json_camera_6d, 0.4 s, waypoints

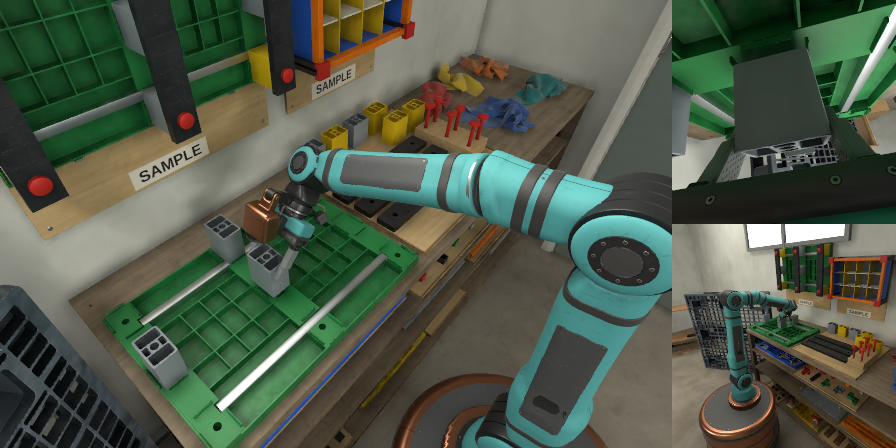R -148 84 885, -46 87 15, 74 47 -47, 76. Camera 788, 1 -72 -70
{"arm": {"position": [-0.148, 0.084, 0.885], "rotation": [0.482, 0.107, 0.870, 0.745, 0.473, -0.471], "gripper": 0.076}}

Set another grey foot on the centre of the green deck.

{"arm": {"position": [-0.147, 0.083, 0.886], "rotation": [0.482, 0.108, 0.870, 0.744, 0.473, -0.471], "gripper": 0.069}}
